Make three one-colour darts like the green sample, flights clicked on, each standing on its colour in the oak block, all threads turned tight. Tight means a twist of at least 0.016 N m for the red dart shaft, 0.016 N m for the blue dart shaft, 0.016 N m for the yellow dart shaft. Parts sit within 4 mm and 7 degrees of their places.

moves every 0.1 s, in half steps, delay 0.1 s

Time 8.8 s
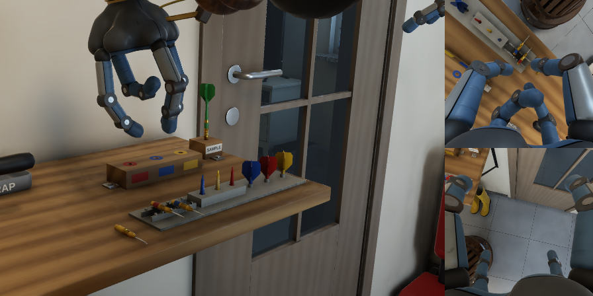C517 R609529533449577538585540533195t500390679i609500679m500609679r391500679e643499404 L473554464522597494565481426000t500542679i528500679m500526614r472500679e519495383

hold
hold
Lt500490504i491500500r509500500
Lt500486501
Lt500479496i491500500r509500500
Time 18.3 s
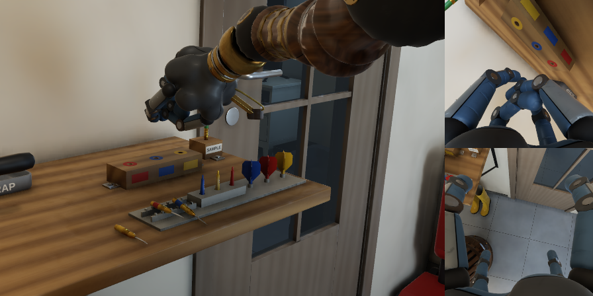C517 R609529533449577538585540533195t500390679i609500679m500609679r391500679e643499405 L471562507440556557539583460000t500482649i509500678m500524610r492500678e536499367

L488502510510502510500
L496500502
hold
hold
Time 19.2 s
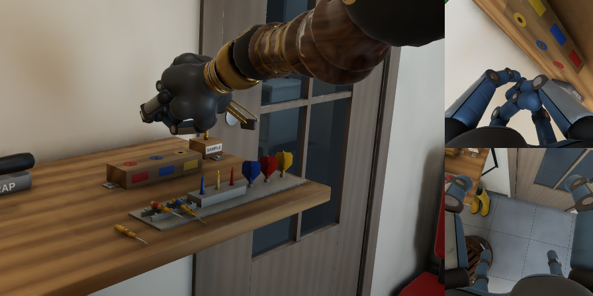C517 R609529533449577538585541533195t500390679i609500679m500609679r391500679e643499404 L470563508439552560537585463000t500482649i509500678m500523610r492500678e536499367

L523508432470496476500
L529508422466496470500
L531506420464496466500
L531504418462496463500t500497497
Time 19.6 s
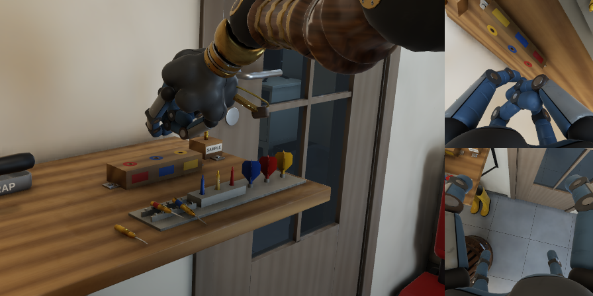C517 R609529533449577538585541533195t500390679i609500679m500609679r391500679e643499404 L475565492450574544553567447000t500482650i509500678m500524610r492500678e538500362

L529504418460496465500
L529508420460496465500
L527514422462494463500m500501500
L523524428464494466500
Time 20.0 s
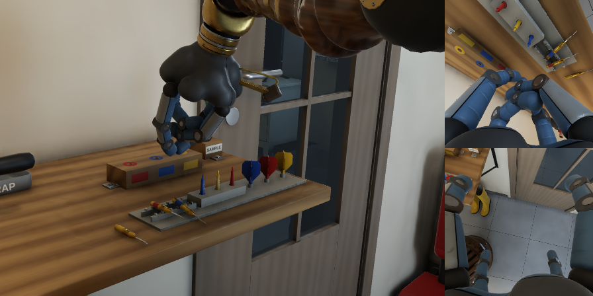C517 R609529533449577538585541533195t500390679i609500679m500609679r391500679e643499405 L483567474471594520567535435000t500482650i509500678m500524610r492500678e538500361

L521532436466496468500t500496496
L517530452472496476500
L508520470482498484500
L504510484490498492500t500498498
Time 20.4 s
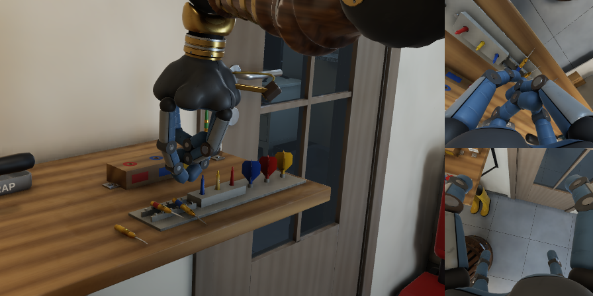C517 R609529533449577538585540533195t500390679i609500679m500609679r391500679e643499405 L487574462490599499573506432000t500481650i509500678m500523610r492500678e535499366

Lm500502499
hold
L500498498
Li502500500r498500500
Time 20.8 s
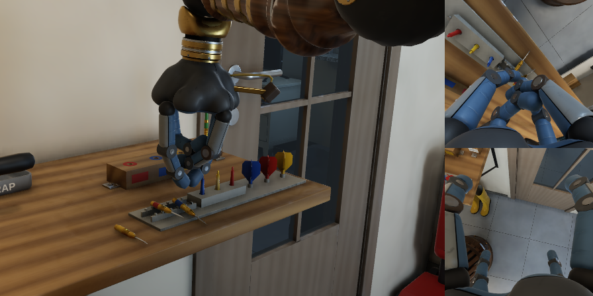C517 R609529533449577538585540533195t500390679i609500679m500609679r391500679e643499404 L488575461492600496574503433000t500482650i509500678m500523610r492500678e534499367

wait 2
Lt500497497i502500500m500501500r498500500
Li502500500
Li502500501m500501500r498500501
Li503500501r497500501
Lr497500501
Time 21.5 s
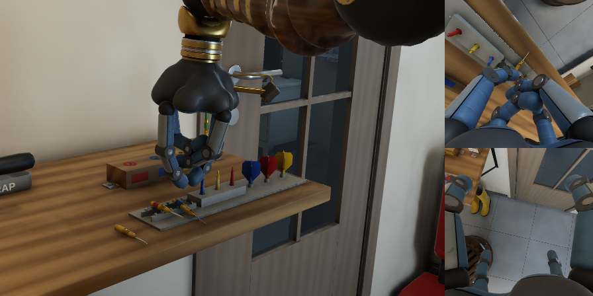C517 R609529533449577538585540533195t500390679i609500679m500609679r391500679e643499405 L488575461492600496574503433000t500482651i513500678m500524609r488500678e534499367

hold
Lt500498498
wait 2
L500510496502498496500
L500522496506494494500
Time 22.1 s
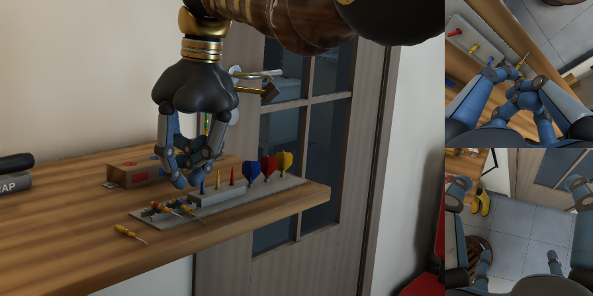C517 R609529533449577538585540533195t500390679i609500679m500609679r391500679e643499405 L488575461492600496574503433000t500482650i515500679m500523610r486500679e534499367

L500530494506494494500
L500534494506494494500
L500532496t500498497
L502528498
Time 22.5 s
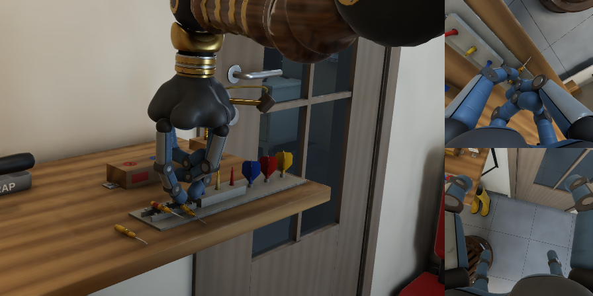C517 R609529533449577538585540533195t500390679i609500679m500609679r391500679e643499405 L488582460497600499577502436000t500482650i515500679m500524609r486500679e534499367

L502518498502500500500t500497497
L502510498t500497496
L500504498t500496496
Lt500497496
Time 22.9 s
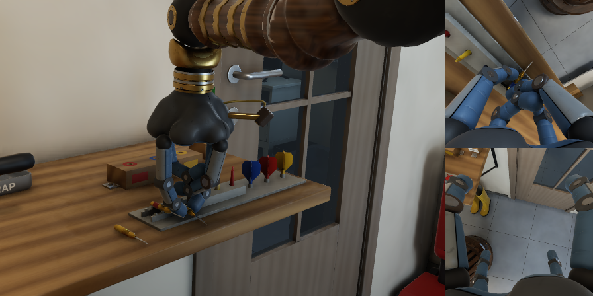C517 R609529533449577538585540533195t500390679i609500679m500609679r391500679e643499405 L488586460498600500577502436000t500482650i515500679m500524609r486500679e534499367

Lt500498498
Lt500499498
hold
Lt500498498
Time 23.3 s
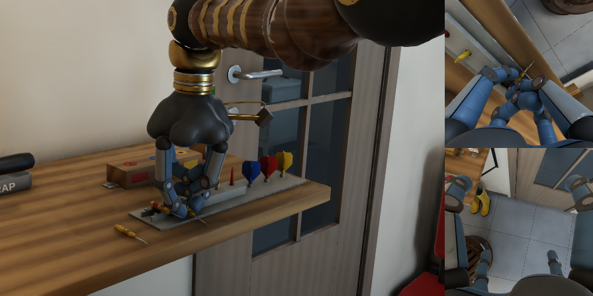C517 R609529533449577538585540533195t500390679i609500679m500609679r391500679e643499405 L488586460498600500577502436000t500482649i515500679m500523609r486500679e534499367

L502498498t500498497
Lt500497497
hold
L500498498t500497496
Lt500497496
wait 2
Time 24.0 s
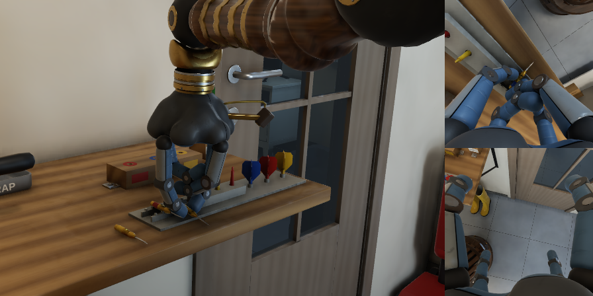C517 R609529533449577538585540533195t500390679i609500679m500609679r391500679e643499405 L488586460498600500577502436000t500481648i515500679m500524609r486500679e534499367

Lt500497497i498500500r502500500
Lt500496496
Lt500498497
Lt500498498i498500500r502500500
hold
Lt500498498m500501500
hold
Lr502500499
hold
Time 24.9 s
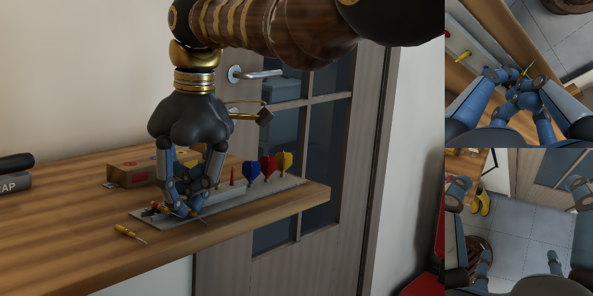C517 R609529533449577538585540533195t500390679i609500679m500609679r391500679e643499405 L488586460498600500577502436000t500481648i513500679m500524608r487500679e534499367

hold
Lt500497496
hold
Li498500500
Lt500497498
Lt500497497i497500499
Lt500498497
hold
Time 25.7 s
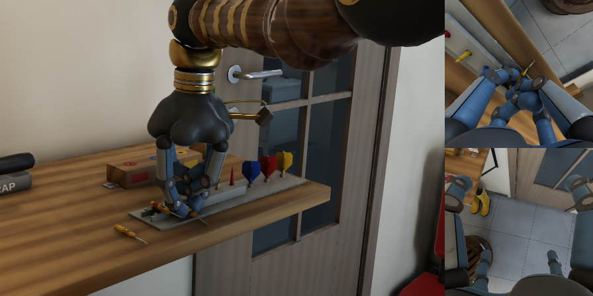C517 R609529533449577538585540533195t500390679i609500679m500609679r391500679e643499405 L488586460498600500577502436000t500481648i513500680m500523609r487500679e534499367

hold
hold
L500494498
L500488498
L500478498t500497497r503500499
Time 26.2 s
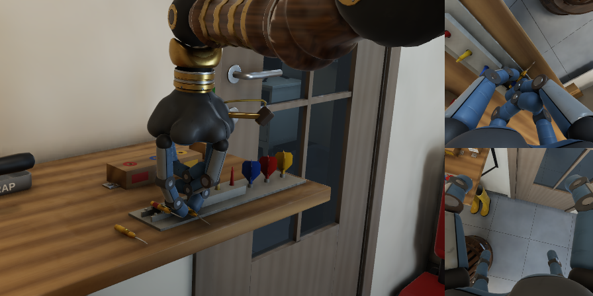C517 R609529533449577538585540533195t500390679i609500679m500609679r391500679e643499405 L488585460498600500577502436000t500481647i512500680m500524608r487500679e534499366

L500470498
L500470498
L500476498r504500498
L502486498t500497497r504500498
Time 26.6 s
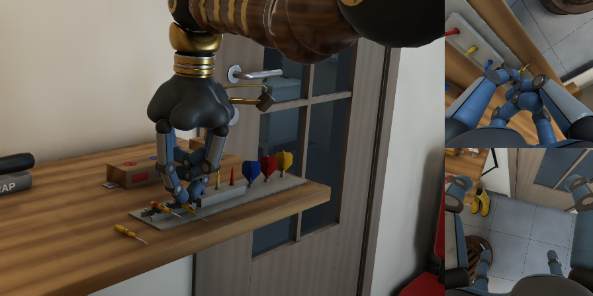C517 R609529533449577538585540533195t500390679i609500679m500609679r391500679e643499405 L488579460497600500577502436000t500481648i511500679m500524608r489500679e534499366

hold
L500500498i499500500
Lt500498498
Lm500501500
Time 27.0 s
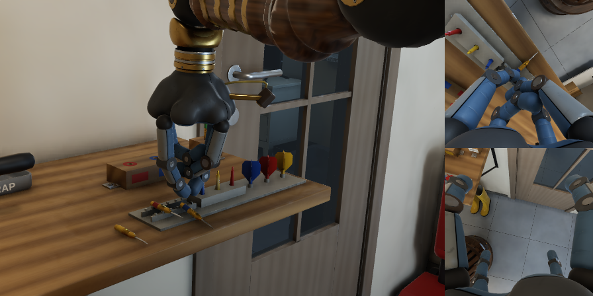C517 R609529533449577538585540533195t500390679i609500679m500609679r391500679e643499405 L488578460497600500577502436000t500481648i510500679m500523609r492500678e534499366

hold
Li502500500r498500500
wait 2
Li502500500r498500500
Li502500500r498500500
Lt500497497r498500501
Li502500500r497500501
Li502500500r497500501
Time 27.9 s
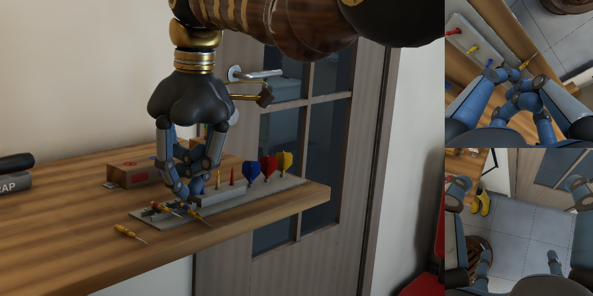C517 R609529533449577538585540533195t500390679i609500679m500609679r391500679e643499405 L488578460498600500577502436000t500481649i513500679m500524608r488500678e534499366

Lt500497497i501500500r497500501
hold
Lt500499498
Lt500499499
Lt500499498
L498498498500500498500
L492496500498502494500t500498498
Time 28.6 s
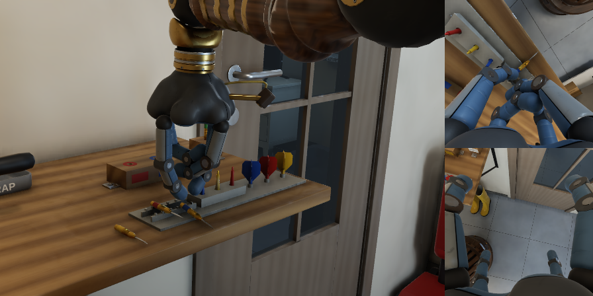C517 R609529533449577538585540533195t500390679i609500679m500609679r391500679e643499405 L488578460498600500577502436000t500481649i515500679m500523608r485500679e534499366

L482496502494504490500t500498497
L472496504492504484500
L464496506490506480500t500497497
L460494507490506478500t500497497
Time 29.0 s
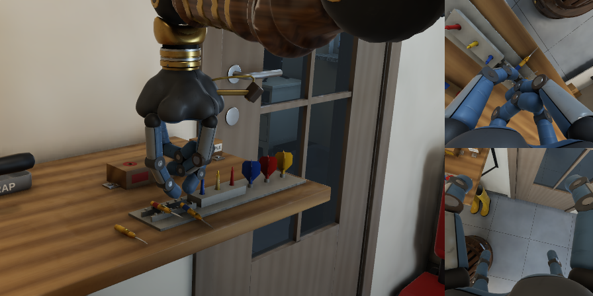C517 R609529533449577538585541533195t500390679i609500679m500609679r391500679e643499405 L485578461505600496576494435000t500481648i515500679m500524608r485500679e530499371

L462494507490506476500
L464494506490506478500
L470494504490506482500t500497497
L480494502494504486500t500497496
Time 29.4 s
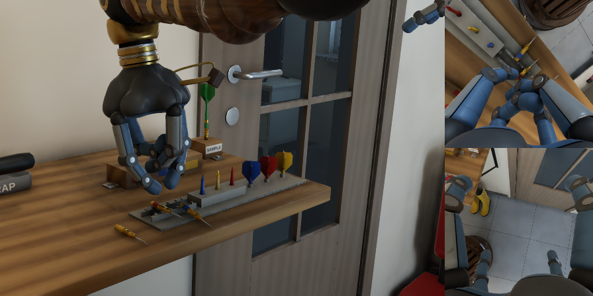C517 R609529533449577538585540533195t500390679i609500679m500609679r391500679e643499404 L477577462522597488570476432000t500481648i515500679m500524608r485500679e520495385

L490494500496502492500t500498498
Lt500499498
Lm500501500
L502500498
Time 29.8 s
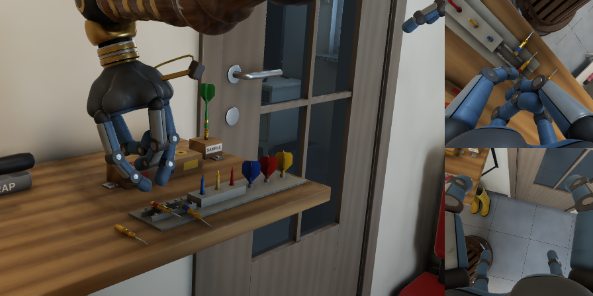C517 R609529533449577538585540533195t500390679i609500679m500609679r391500679e643499404 L474576463528595484566469432000t500481648i515500679m500523608r485500679e515493390

Lt500498497
L504502496
L508508492500502502500t500497497
L512514486t500497497
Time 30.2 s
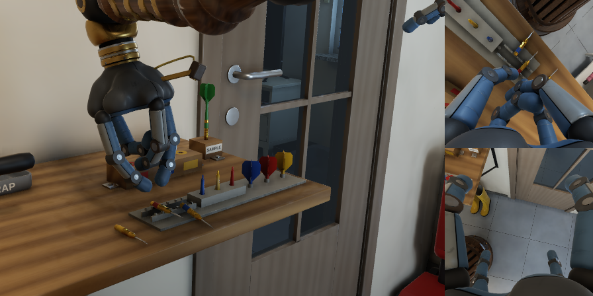C517 R609529533449577538585540533195t500390679i609500679m500609679r391500679e643499404 L474577462528595484567469432000t500481647i515500679m500524608r485500679e515493390

L516518484500502502500
L514520486
L508520492t500497497
L504518496t500497498
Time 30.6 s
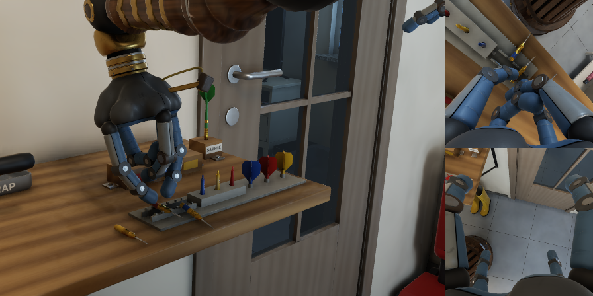C517 R609529533449577538585540533195t500390679i609500679m500609679r391500679e643499404 L477581460527595484566470431000t500481648i515500679m500524607r485500679e517494387

L500516498t500497497
L500514498t500499498
L502508498t500499499
L502504498t500499498
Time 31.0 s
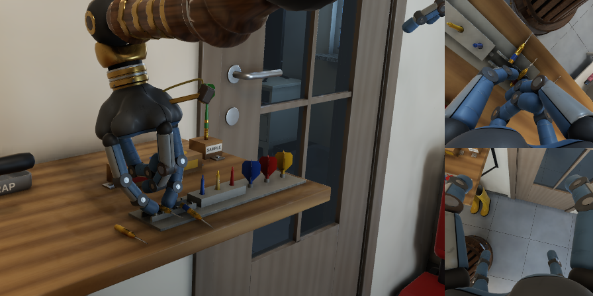C517 R609529533449577538585540533195t500390679i609500679m500609679r391500679e643499404 L477585459527595483566469431000t500481648i515500679m500523608r485500679e517494388

hold
Lt500498498
Lt500498497
hold
Lt500498497i498500500r502500500
Lt500497497
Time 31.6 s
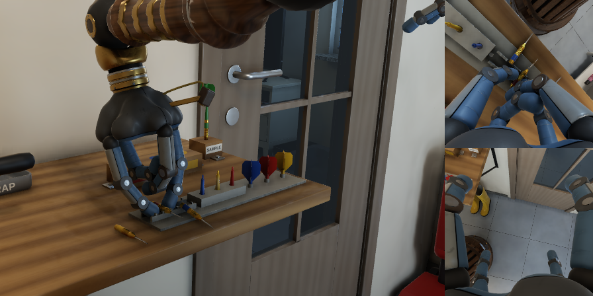C517 R609529533449577538585540533195t500390679i609500679m500609679r391500679e643499404 L477585459527595484566470431000t500481647i514500679m500524607r486500679e517494388

hold
Lt500497497i498500500r502500500
Lt500497498
Lt500497497
Lt500499498i498500499r502500499
Lt500499499i497500499
Lt500499498
hold
Lt500498498i496500498
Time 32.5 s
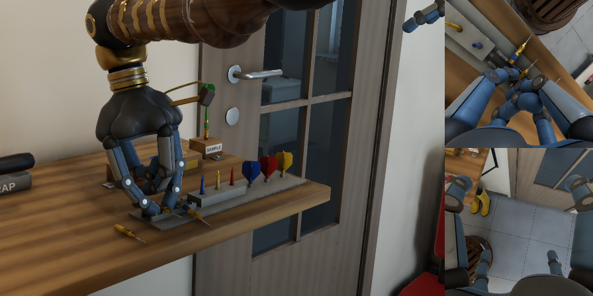C517 R609529533449577538585540533195t500390679i609500679m500609679r391500679e643499404 L477585460527595484566470431000t500481648i513500680m500524607r487500679e517494388

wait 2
L500496496
L500490496
L502480498
L502474498
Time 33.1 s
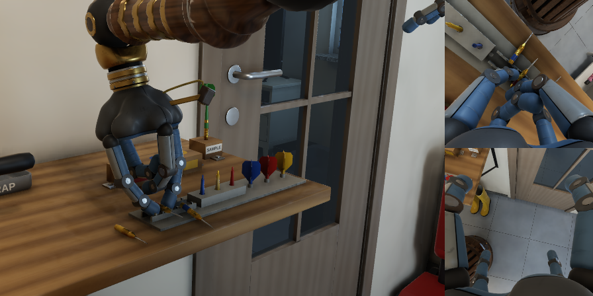C517 R609529533449577538585540533195t500390679i609500679m500609679r391500679e643499404 L477585459527595484566470431000t500481648i513500680m500524607r487500679e517494387

L500474498498500500500
L500478498
hold
hold
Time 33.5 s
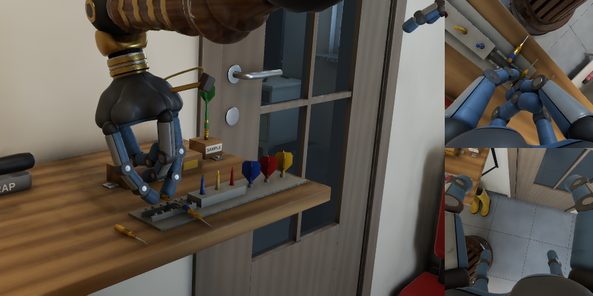C517 R609529533449577538585540533195t500390679i609500679m500609679r391500679e643499404 L477579459526595483566469431000t500481648i512500680m500523607r487500680e517494387

hold
hold
L500490502506500504500
L500480506510500510500
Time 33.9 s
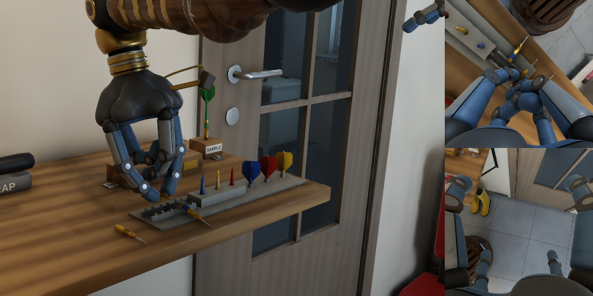C517 R609529533449577538585540533195t500390679i609500679m500609679r391500679e643499404 L477579459526595483566470431000t500481648i512500680m500523607r487500680e517494387

L500470512516500520500
L498462518522500526500
L496460524528498528500
L496464528530498530500
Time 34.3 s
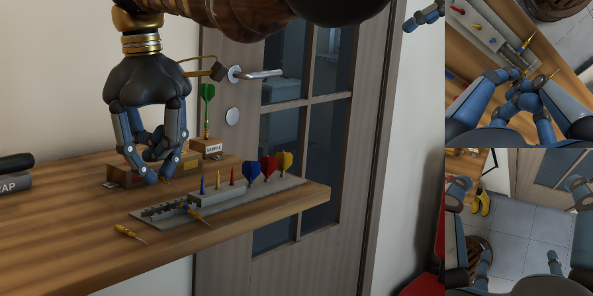C517 R609529533449577538585540533195t500390679i609500679m500609679r391500679e643499404 L476572464511599497569490429000t500481648i512500680m500524607r487500680e523497379

L494474536530498532500
L491484542528500532500
L489492546528500532500
L487496550530498532500
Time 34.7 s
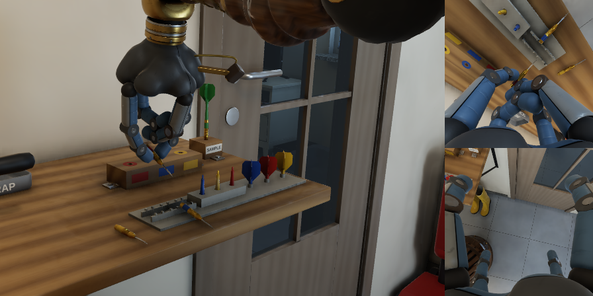C517 R609529533449577538585541533195t500390679i609500679m500609679r391500679e643499405 L473567473488598518569522430000t500481648i512500680m500523607r487500680e531499369

L489496548532498532500
L487496548532500532500
L487498546530500534500
L485498546530498534500
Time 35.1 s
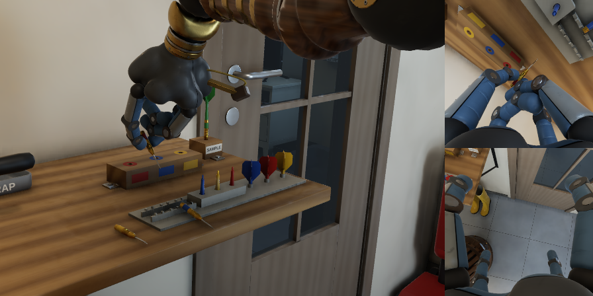C517 R609529533449577538585540533195t500390679i609500679m500609679r391500679e643499405 L469566485465586538560551439000t500481648i512500680m500523607r487500680e536500363

L479502544532498532500
L473504540532500532500
L472506536528500532500
L472506530526500528500
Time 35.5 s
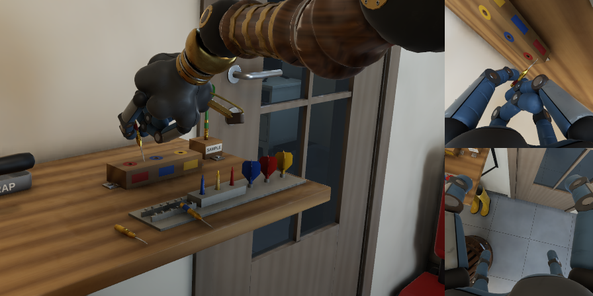C517 R609529533449577538585540533195t500390679i609500679m500609679r391500679e643499405 L464566495446565554545576454000t500481648i512500680m500524607r487500680e538500361

L476506522522500522500
L484506514514500514500
L494502506508500508500
L498500500
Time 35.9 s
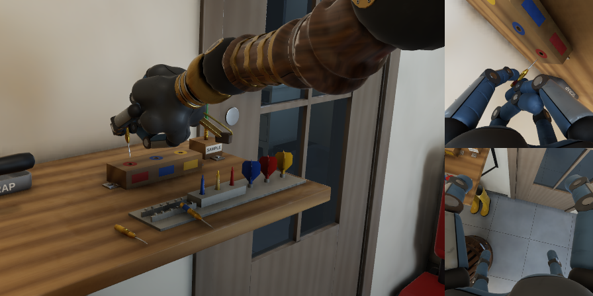C517 R609529533449577538585540533195t500390679i609500679m500609679r391500679e643499405 L459566500438549561534587465000t500481648i512500680m500524607r487500680e537500363

hold
hold
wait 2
L500502498
L500504496
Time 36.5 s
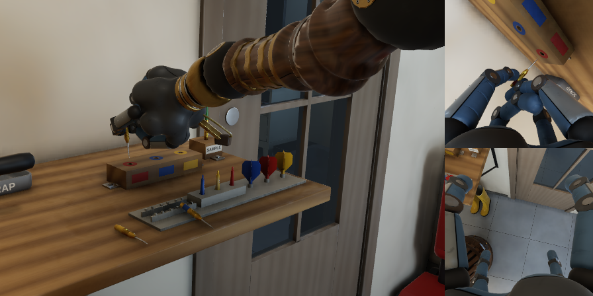C517 R609529533449577538585540533195t500390679i609500679m500609679r391500679e643499405 L459567500438548562533588465000t500481648i512500680m500524607r487500680e536499364

L502506496
L502508498
L502510498500500498500
L502514496
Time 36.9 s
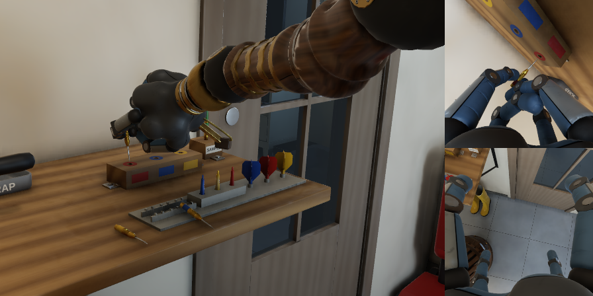C517 R609529533449577538585540533195t500390679i609500679m500609679r391500679e643499405 L459568500438548562533588465000t500481648i512500680m500524607r487500680e536499364

L504514494498500498500
L506512492498500498500
L506512492496500496500
L506514492494500494500
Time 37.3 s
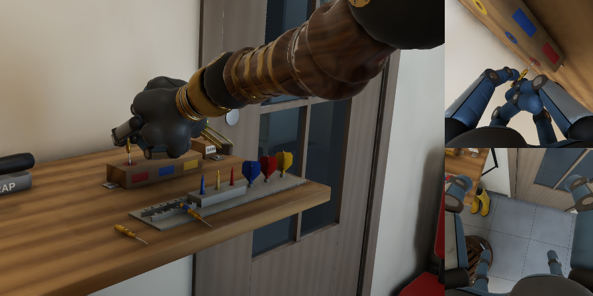C517 R609529533449577538585540533195t500390679i609500679m500609679r391500679e643499405 L460571499439550561535587464000t500481648i512500680m500524607r487500680e536499364

L504514494494500494500
L502514496494500494500
L500512498494500494500
L500508498496500496500
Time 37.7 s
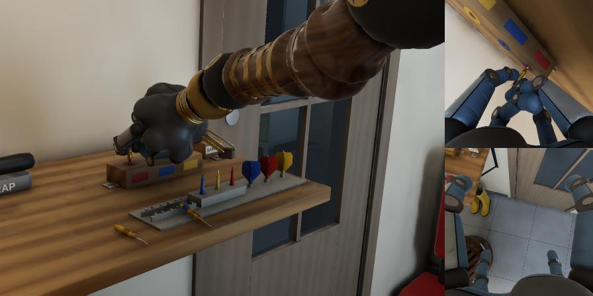C517 R609529533449577538585540533195t500390679i609500679m500609679r391500679e643499405 L461575498441555559539584461000t500481648i512500680m500524607r487500680e536499365

L500504498498500498500
hold
hold
hold
